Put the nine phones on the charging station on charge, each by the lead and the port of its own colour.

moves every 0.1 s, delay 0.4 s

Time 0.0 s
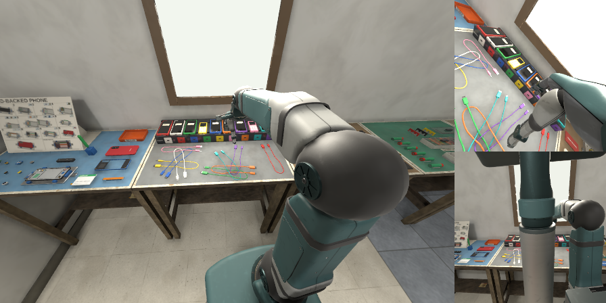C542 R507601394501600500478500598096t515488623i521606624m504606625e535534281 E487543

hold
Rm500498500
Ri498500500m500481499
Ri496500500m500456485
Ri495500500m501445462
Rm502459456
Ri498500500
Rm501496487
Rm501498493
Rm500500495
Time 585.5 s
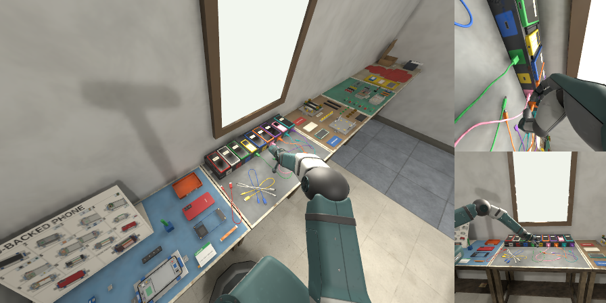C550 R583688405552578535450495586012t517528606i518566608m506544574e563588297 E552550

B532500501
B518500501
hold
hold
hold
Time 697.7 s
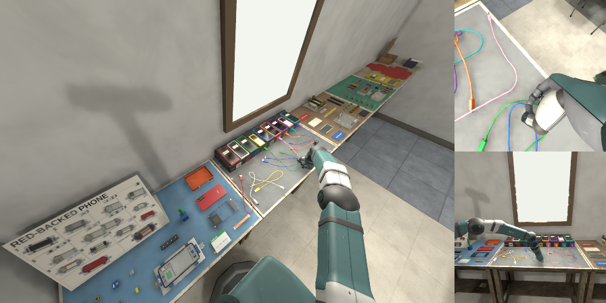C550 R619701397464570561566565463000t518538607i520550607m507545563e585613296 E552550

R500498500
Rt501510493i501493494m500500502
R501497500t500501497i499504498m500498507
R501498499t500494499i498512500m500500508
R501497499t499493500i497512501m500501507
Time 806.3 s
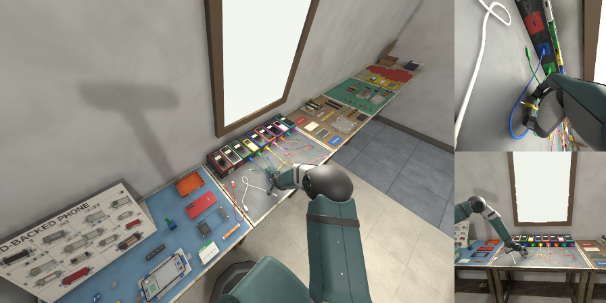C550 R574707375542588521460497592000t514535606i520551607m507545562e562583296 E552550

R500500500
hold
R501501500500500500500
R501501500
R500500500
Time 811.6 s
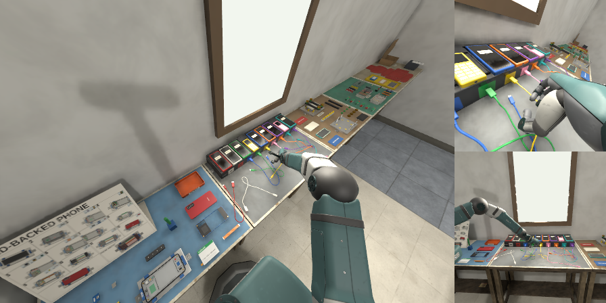C550 R577691399468591527563499578012t517528606i518566608m507543574e566587296 E552550

R501499518514509510500
R502499519514508510500
R501500516512506509500
R501500508
R501499502502501501500
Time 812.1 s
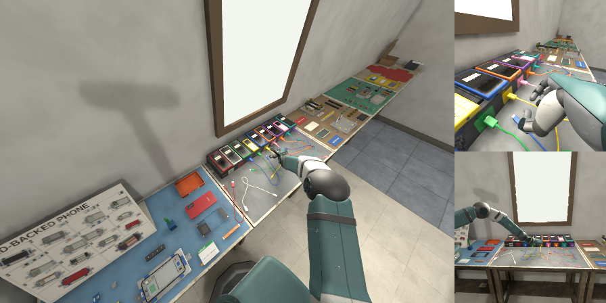C550 R577690410460576551577498564012t517528606i518566608m507543574e566594299 E552550

R501499500
hold
R496507498
R489519494500499501500
R485528492500498501500
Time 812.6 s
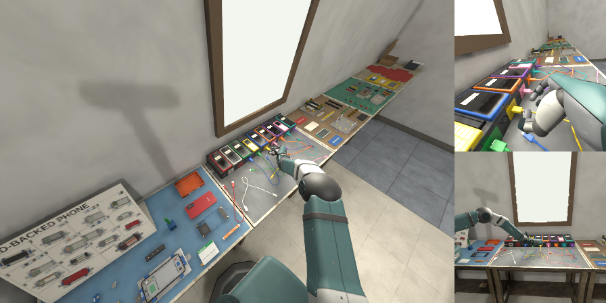C550 R577690415457565563582498557012t517528606i518566608m507543574e566599300 E552550

R487530493
R492525496501499500500
R497521498
R500517500
R502512501
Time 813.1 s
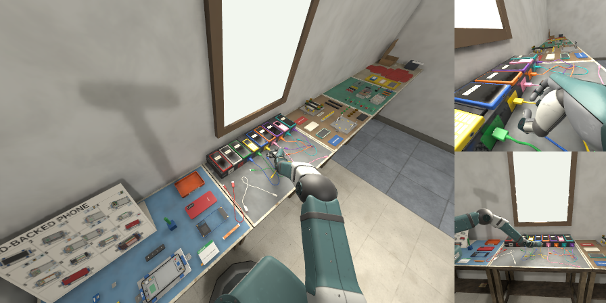C550 R572699413456564562581498559012t517528606i518566608m507543574e565605301 E552550

R503508501
R502504500
hold
Rt497500500i499501500m499501500
hold
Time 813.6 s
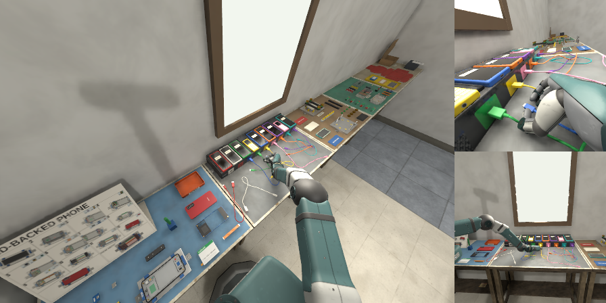C550 R572707413456564563581498559012t518528606i518566608m507543574e565612302 E552550

Rt498505500i500495500
Ri501495500
Ri501495500
Rt498504500i500495500
Ri500495500
Rt498500500i501495500
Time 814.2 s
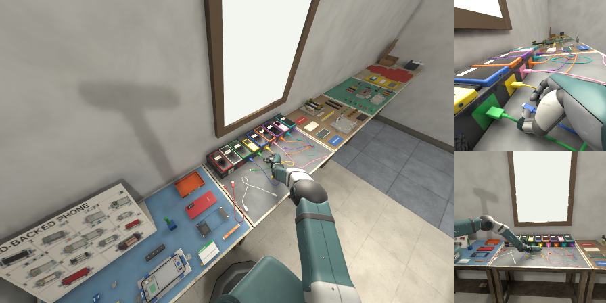C550 R572707413456564563581498559009t520530607i518563608m506544574e565612302 E552550

Rt498498499i501495500
Ri501495500
R500504499i500495499
R500507499i500495499
R500509499t498502500i500498499
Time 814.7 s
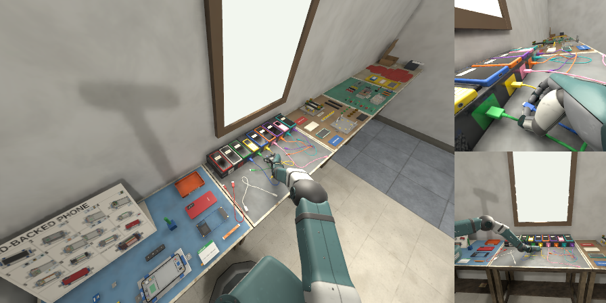C550 R572707413456564563581498559006t520530607i519557608m506544574e565612302 E552550

R499510499t498504499i501497498m501500499
R499511499t498507498i501495497m501500497
R499512499i501494497
Rt498506498m500500497
Rt497506497i501493496m500500497
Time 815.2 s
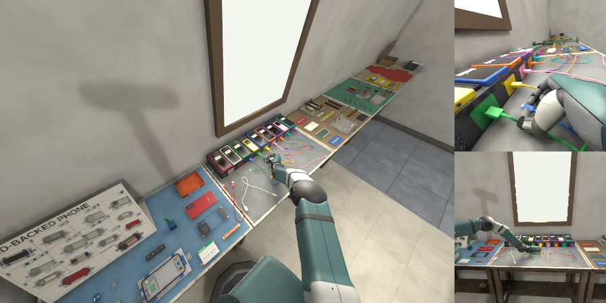C550 R573707414456564563581497559004t520530607i519554608m506544574e565613303 E552550

hold
Ri501492496m501500497
hold
Rt498510494i502488493m500500497
R499513498t499517490i504483489m500500497
Rt499520488i504480486
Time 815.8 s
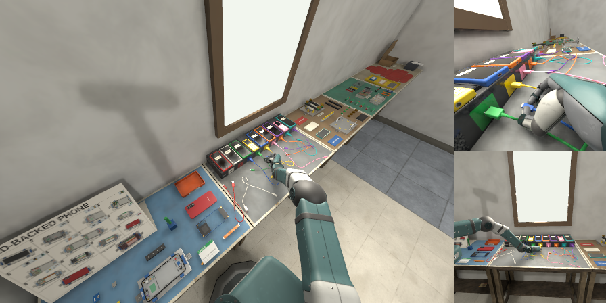C550 R573707414456564564581496559002t521532607i519554608m506544569e565613303 E552550

Rm501500497
R498513498t499521487
Ri504479485m500500497
hold
R500502501498500500500t500523486i505478483
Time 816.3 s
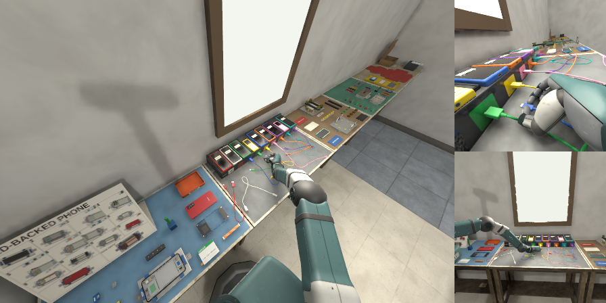C550 R573707414456564564581496559003t521532607i519554609m506545566e565614303 E552550

R499503500495499498500t500523485i505477482m500500498
R499501498493498498500
R498493497493498498500t500524483
R499482499495498498500
R499469501498499499500t499523485
R500468505t499519488i505480486m500500499
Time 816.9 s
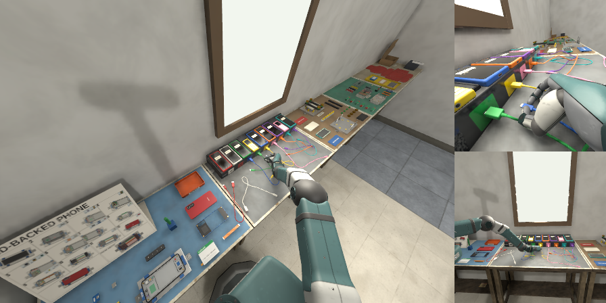C550 R573707413456568559580498561002t521532608i519554609m506545563e565611302 E552550

R500476516500500501500t498515491i503484489
R499486521501500501500t498512493i503486491
R499495513t498513492i503485490
Ri503486490
Rm500500501
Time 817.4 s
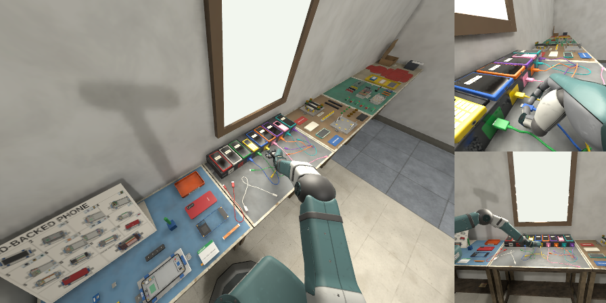C550 R573694417456571556579500562002t520533608i519554610m506545562e564602301 E552550

Rt500512492
hold
hold
R501500500
hold
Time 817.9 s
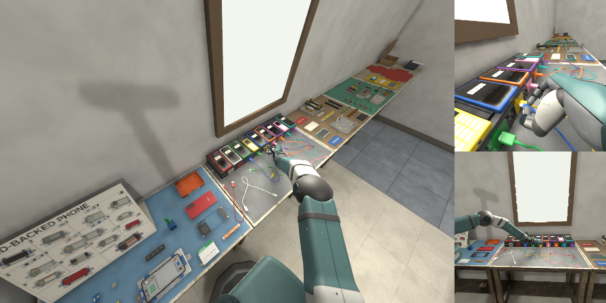C550 R572694419456570556579500562002t519533608i518554610m506545562e564604301 E552550

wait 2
R505505491502502501500
R510510482504504502500
R512513477505504502500
R511514477505504502500
R510515480503503501500t501512493
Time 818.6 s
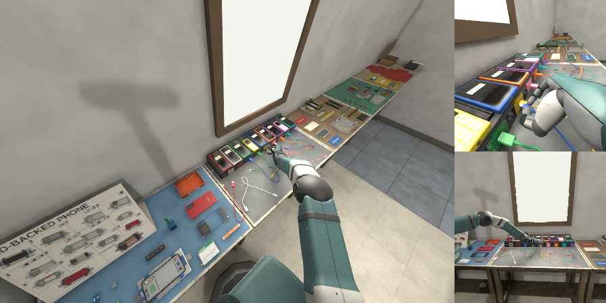C550 R574695416456569558580499560002t519533608i518554610m506545562e565604301 E552550

R509516484501502501500
R508516488500502501500
R506515490
R504512494500501500500
R502509498
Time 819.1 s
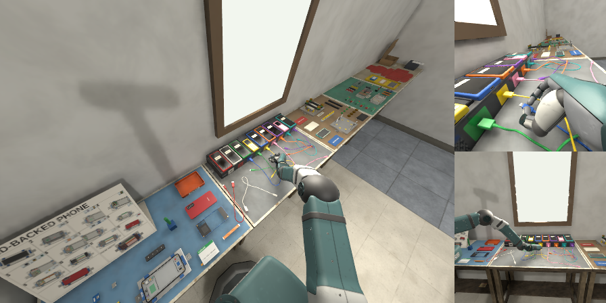C550 R579702407458564564583498556002t519533608i519554610m506545562e568603301 E552550

Rt499513492
Rt498514491i503485490
Rt499517490i504484489
Rt499519488i504482487
Rt500521486i505480485
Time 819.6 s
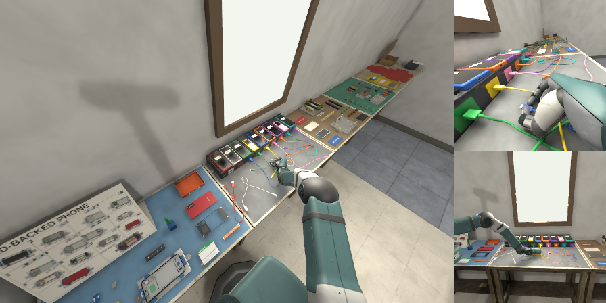C550 R581707405459564565584498555002t521532608i519554609m506545562e569606301 E552550

Rt500523485i505478483
Rt500525483i506477481
hold
hold
hold
hold
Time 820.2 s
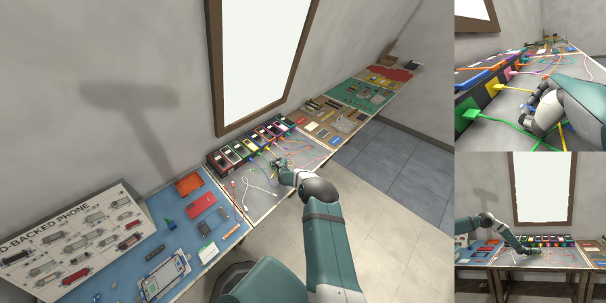C550 R581707405459564565584498555002t521532609i519553609m506545562e569606301 E552550

hold
hold
hold
hold
hold
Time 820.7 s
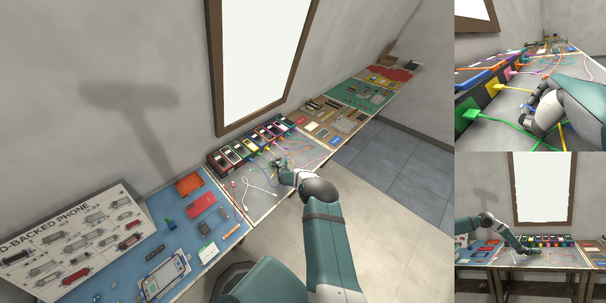C550 R581707405459564565584498555002t521532609i519553609m506545562e569606301 E552550

hold
R499504499t500524484i505479484
R499507499t499520487i504482487
R500508500t498517489i503484489
R500508500t498515491i503486491
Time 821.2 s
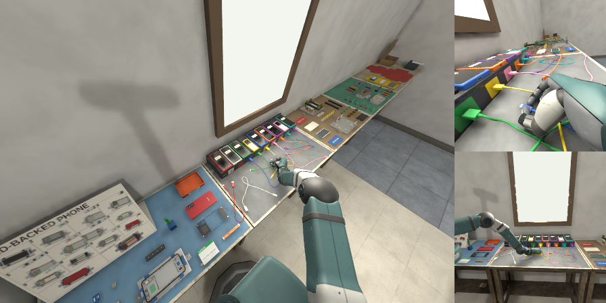C550 R581707405459564565584498555002t521532609i519553609m506545562e569606301 E552550

Rt497513492i502487492
Rt497512493i502488493
Rt497511493i502489493
R499508500t497514492i502486492m500500501
R499509499t498520487i504481486
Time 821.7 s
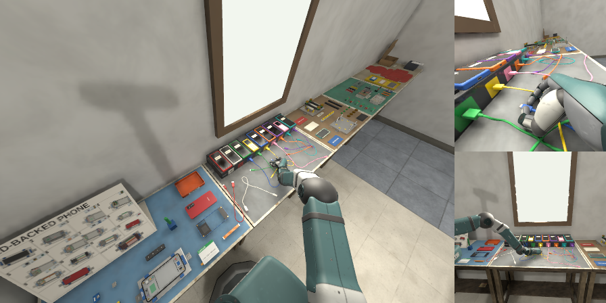C550 R581707405459563565584498555003t522532609i519553609m506545562e569607301 E552550

R499510499t499523485i505479483
hold
hold
hold
hold
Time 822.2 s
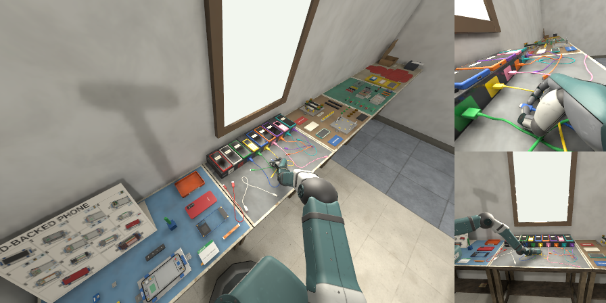C550 R581707405459563566584498555002t522532608i519553609m506545563e569607302 E552550

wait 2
R500501501500500500500t499523485i505479484m500500499
Rt498521487i504482487m500500501
Rt497512493i502493493m500499505
Rt495503497i499506498m500499509
Rt495500498i498509499m500499509
Rt496498499i498509500m500500506
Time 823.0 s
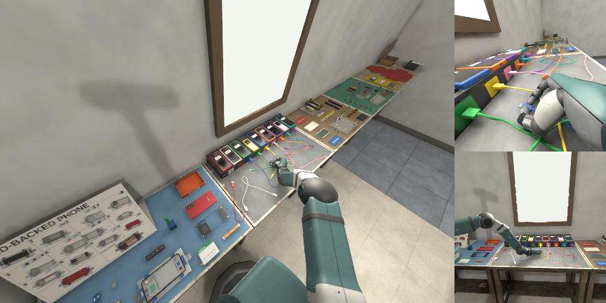C550 R581707405459564565584497555002t522532609i519553609m506545563e569607301 E552550

Rt496497499i498507500m500500502
Rt498498500i499502500m500500502
Rm500500502
R499504499i500499500m500500502
R499507498499500501500i500499500
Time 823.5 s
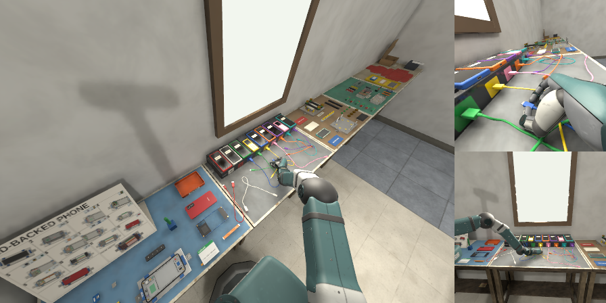C550 R581707405459563566584497555007t518532606i518563608m506544573e569607301 E552550

R499509498
Rt499500500i500498499
Rt500505499i501494498m500500498
Rt500509497i501491496m501500497
Rt500510496i502491496m501500497
Rt500505498i501496498m501500497
Rt499501500i500500501m501500497
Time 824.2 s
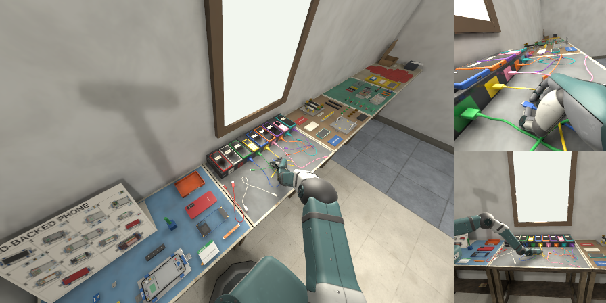C550 R581707405459564566584497555006t519532606i518562607m506543574e569608301 E552550

Rt499499501
R497510498t499502500i500498500m501500497
R497512498t500505498i501495498m501500497
hold
Rm501500497
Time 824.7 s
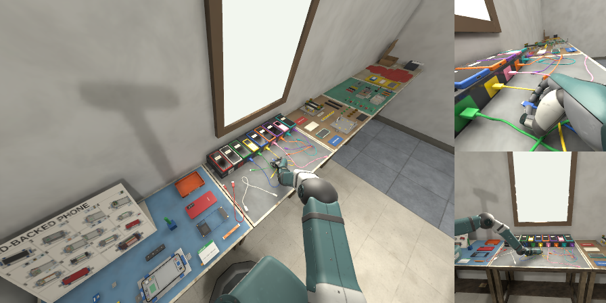C550 R582707405460564565583497555002t519535605i519559607m506544571e569608301 E552550

hold
R497513498m501500497
hold
Rm501500497
Rt500508497i501493497
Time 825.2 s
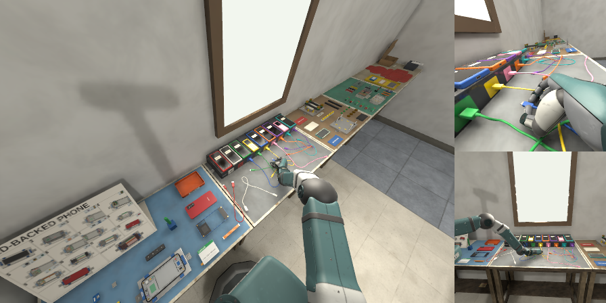C550 R582707406460564566583496555002t519535605i519559607m506545569e569608302 E552550

Rt501514493i502488493
R496513497t501519490i503483490
Ri503483489m501500497
Rt501519489
hold
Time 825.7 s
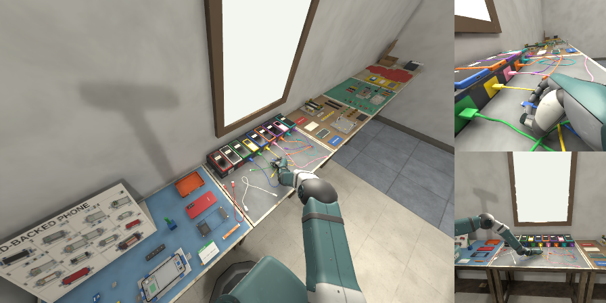C550 R582707406460564566583496555002t519535605i519558607m506546568e569608302 E552550

hold
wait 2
R500501501500500500500m500499499
Rt500513493i502488493m500499500
Rt499503498i500497498m500499503
Rt499497501i500503500m500497506
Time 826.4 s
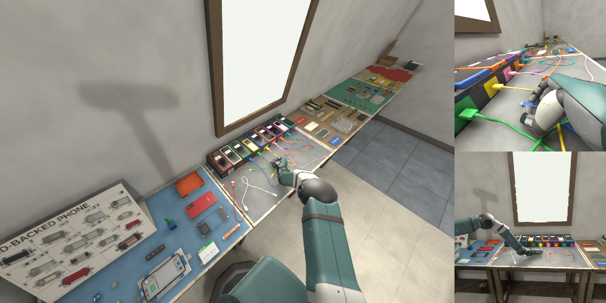C550 R582707406460564566583496555002t519536606i518559608m506547567e569608302 E552550

Rt499496501i500504500m500498505
Rt499495501
R499503500499500500500t498495501i499502500m500500504
R497506499496499500500m500500504
R496509498493498500500m500500505
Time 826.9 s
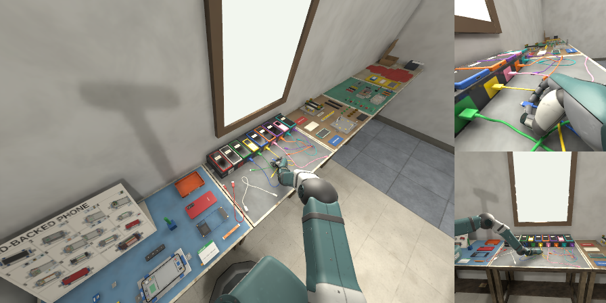C550 R582707406460564566583496555004t519534606i518562608m506544571e569608301 E552550

R496511498493498500500t498497501i500499500m500500505
R496511498494499500500t499502499i500496499m500500501
Rt500509496i502490496m500500498
Rt501516492i503484492m500500497
Rt502516492i503485492m500500497
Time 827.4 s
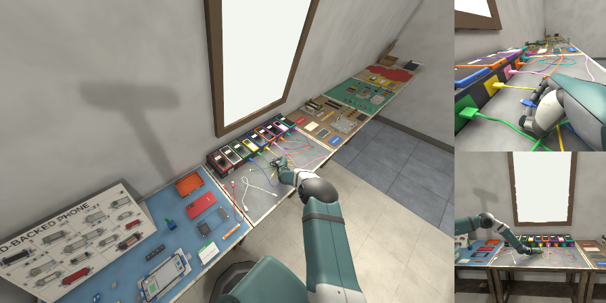C550 R581708406459568561582499557007t518532606i518564607m506543574e569607302 E552550

R496511498t501512495i501489495m501500497
Rt500508497i500492497m501500497
R496513498t500504499i501496499m500500497
R496514498t499503499m500500497
Rm500500497
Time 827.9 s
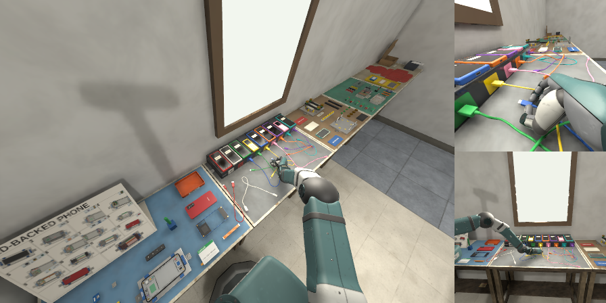C550 R582708406460570559582499557001t519536605i518559606m506543572e569606301 E552550

R495515498m501500497
Rm501500497
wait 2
Rt499506497i501494498m501500497
Rt500512494i502489495
R495515498t500517490i502484491
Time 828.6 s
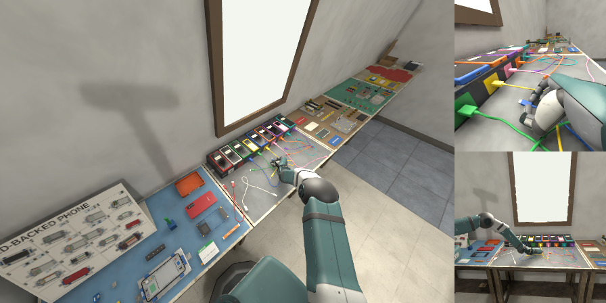C550 R582708406460569560582498557002t520536605i519559606m506546569e569607302 E552550

Rt500518490m501500497
Ri501483490
hold
hold
R498504500499500501500t501520488i503482488
R497505498498500502500t501521488i503481488
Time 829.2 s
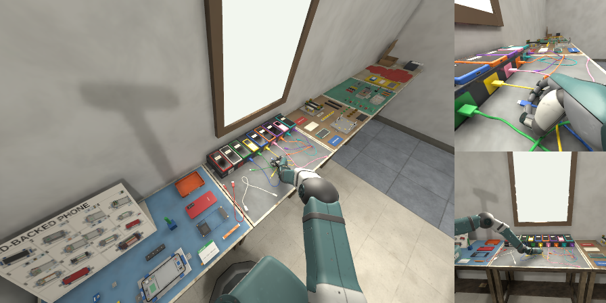C550 R582708406460570559582498557002t520536605i520558607m506547567e569607302 E552550

R497498498498501502500t501521487i503480487m500499498
R498487498i504480487m500499498
R501470501
R502460503t501518489i503482489m500500498
R502471502t501515492i502485492m500500497
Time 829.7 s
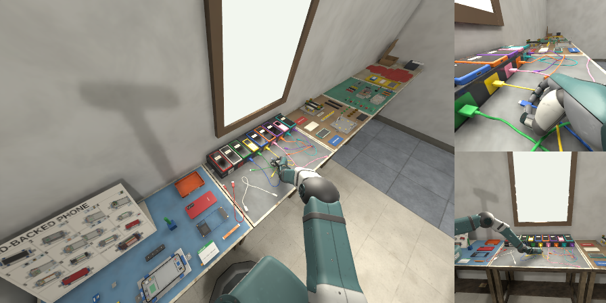C550 R581707405459570558582500557001t519536606i519559608m507546565e569605301 E552550

R500489500t501510494i502489494
Rm500500499
Rm500500501
R500500500
B496500500
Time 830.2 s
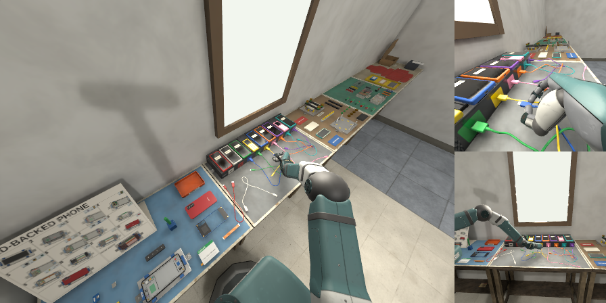C550 R582695405459570558582501557000t518537606i521558609m507546562e569595299 E552550

B486500500
B479500500
B481500500
hold
hold
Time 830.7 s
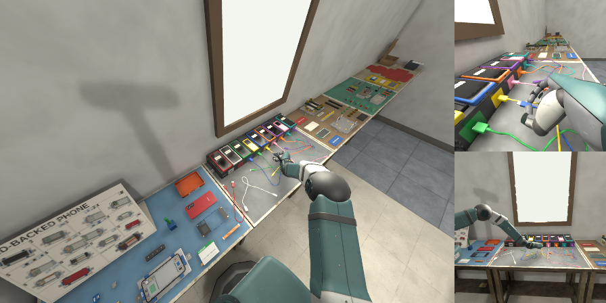C550 R581695405459570558582501557001t518536606i520558609m507546562e568595298 E552550

hold
hold
hold
hold
hold
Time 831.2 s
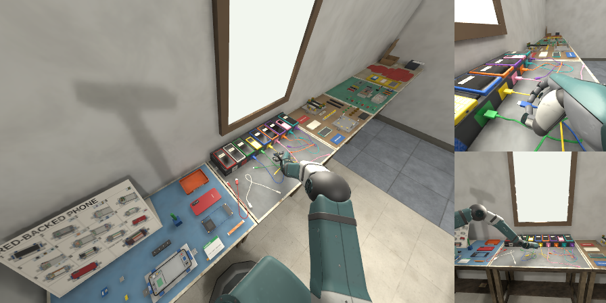C550 R582695405459570558582501557001t517536606i520558609m507546562e568595298 E552550

hold
R498497510499499499500
R496496521499497498500
R495495526499497497500
R495495526498497498500
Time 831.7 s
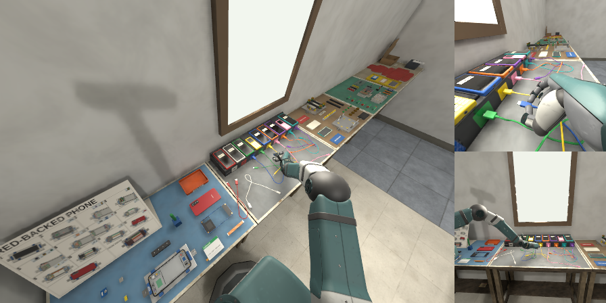C550 R582695405459570558582501557001t517536606i520558609m507546562e569595298 E552550

R495494526498497498500
R495495524499497497500
R497497515500498498500t502512494i501489493
Rt502510495
hold
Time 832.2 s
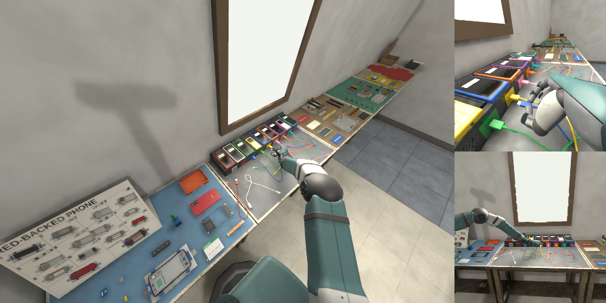C550 R580693416459573554580500561001t518536606i520558609m507546562e567603301 E552550

Ri501490493
hold
hold
hold
hold
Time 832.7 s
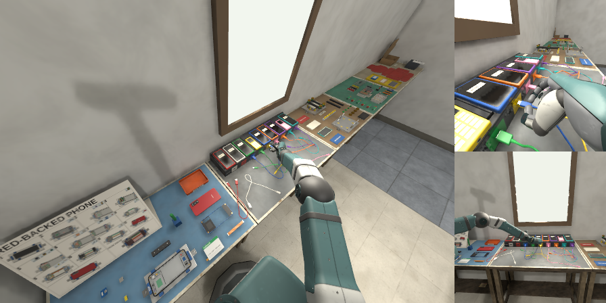C550 R578692421459574553578498563001t518536606i519558609m507546562e566606301 E552550

hold
hold
R500499500
R498499503498499500500
R496498507496499500500
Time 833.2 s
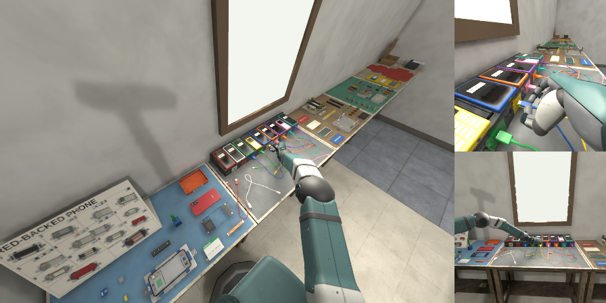C550 R579692421459574553578498563001t518536606i519558608m507546562e566606301 E552550

R494498508496498500500t500511494i501490494
R494498507496498499500
R497499504
hold
hold
hold
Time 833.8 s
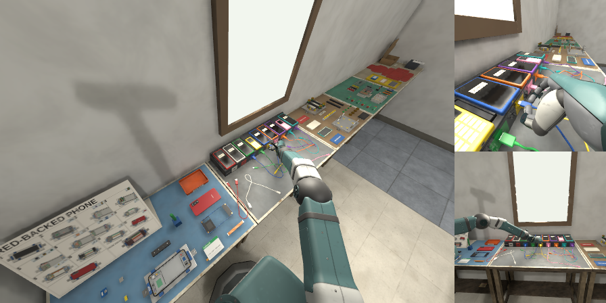C550 R577691424458577549577501564001t518536606i518558608m507546562e565610302 E552550

hold
hold
hold
hold
hold
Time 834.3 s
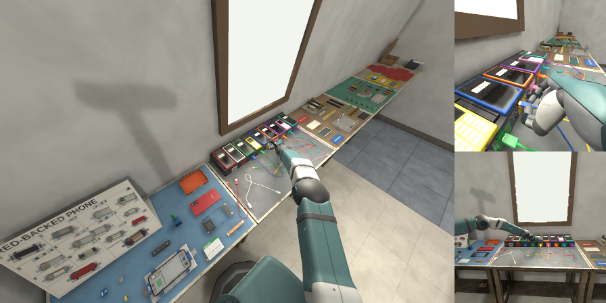C550 R576691425458578547576502565001t518536606i518558608m507546562e565611302 E552550

R499499502
R499499503
R498500503
R499500502500500500500
R499498502
R499498501
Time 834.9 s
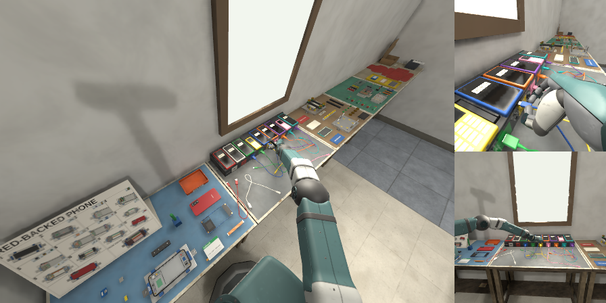C550 R576691425458578547576502565001t517536606i518558608m507546562e565612302 E552550

R498499500
hold
R499499501500500500500
R499500502t501513493i503487493
Rt501512493i503488493
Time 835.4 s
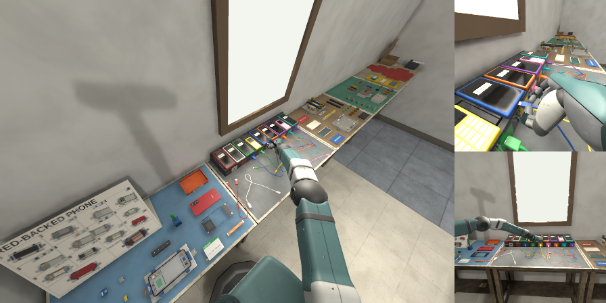C550 R575690426458578547576502565001t517536606i518559608m507546562e565613302 E552550

Rt502514492i502487492
Rt503515491i498486491
Rt504517489i497485490
Rt505519488i496484489
Rt505515491i502484489
